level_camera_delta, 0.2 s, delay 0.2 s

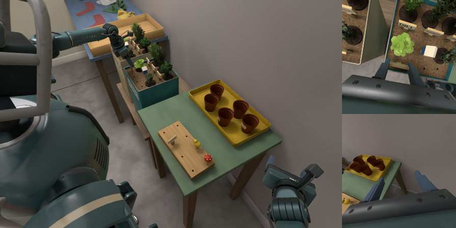R 325 566 266, 46 50 74, 84 2 -54, 82. L -264 629 949, 25 96 13, 46 0 -89, 47. Base. Camera 770, -4 75 66, 100 5 0

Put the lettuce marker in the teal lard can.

R500500500 L500511500500500500492 B500500500
